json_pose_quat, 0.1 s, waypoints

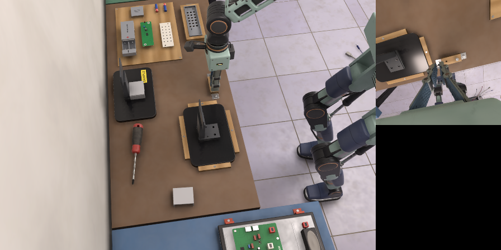R 602 75 872, 0 0 -100, 15 -99 0, 10. Base. Camera 660 812 1809, 3 -52 -85, -100 -2 -2
{"arm": {"position": [0.602, 0.075, 0.872], "rotation": [0.001, 0.997, 0.074, 0.000], "gripper": 0.010}, "base": [0.000, 0.000, 0.000]}

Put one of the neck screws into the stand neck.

{"arm": {"position": [0.603, 0.155, 0.876], "rotation": [0.001, 0.997, 0.074, -0.001], "gripper": 0.001}}
